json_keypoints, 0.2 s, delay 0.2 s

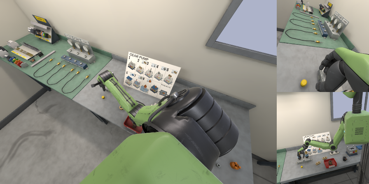R 614 -151 1017, 0 15 -99, 98 -22 -3, 33, tips 14 23 124, 24 71 125, 7 71 125, -10 40 66. Head -43 58. Camera 101 -47 1658, 39 -37 -84, -68 -73 0
{"arm": {"points": [613.6, -169.4, 1135.2, 587.7, -145.1, 1017.5, 639.7, -156.7, 1015.8], "thumb": [14.3, 22.6, 124.5], "index": [24.2, 71.2, 125.5], "middle": [6.8, 70.7, 125.0], "ring": [-9.7, 39.8, 65.8]}, "head": [-0.750, 1.006]}

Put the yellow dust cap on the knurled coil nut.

{"arm": {"points": [622.8, -122.5, 1055.1, 595.8, -123.2, 935.2, 648.8, -119.6, 935.0], "thumb": [14.7, 22.8, 124.4], "index": [24.1, 71.1, 125.5], "middle": [6.7, 71.5, 125.1]}, "head": [-0.748, 1.006]}
